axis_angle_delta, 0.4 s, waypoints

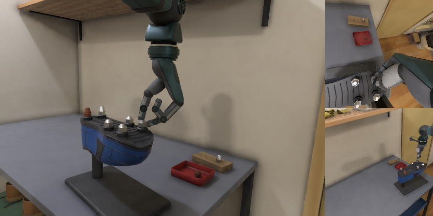R 439 262 213, -48 36 -80, 64 -47 -60, 0, tips 16 35 124, 16 57 125, 7 43 70. Base. Camera 209 -186 328, 51 84 -17, 86 -51 4

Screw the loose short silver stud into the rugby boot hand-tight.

position: -0.7 -0.3 -0.1; rotation: -0.01 0.00 -1.00 47.9; gripper: 0.0; thumb: 0.0 0.5 -0.1; index: 0.1 -0.4 -0.1; middle: 0.0 0.0 0.1
base: 0.0 0.0 0.0
